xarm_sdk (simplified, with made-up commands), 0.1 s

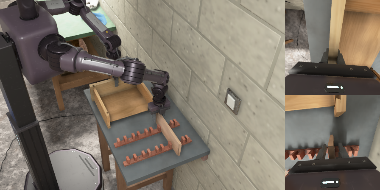R 484 -380 55, -1 0 -100, 98 -22 -1, 40. L 447 -20 83, 0 0 -100, -22 -98 0, 22. Base. Camera -290 -1264 1286, 45 59 -67, 80 -60 0
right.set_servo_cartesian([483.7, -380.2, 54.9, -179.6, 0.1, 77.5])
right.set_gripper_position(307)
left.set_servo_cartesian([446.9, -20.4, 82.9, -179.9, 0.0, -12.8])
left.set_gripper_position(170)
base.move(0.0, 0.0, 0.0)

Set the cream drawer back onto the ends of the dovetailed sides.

right.set_servo_cartesian([484.0, -380.4, 35.7, -179.8, 0.0, 77.4])
left.set_servo_cartesian([446.3, -23.1, 82.1, -180.2, 0.1, -12.8])
left.set_gripper_position(1)
base.move(0.1, 0.0, 0.0)
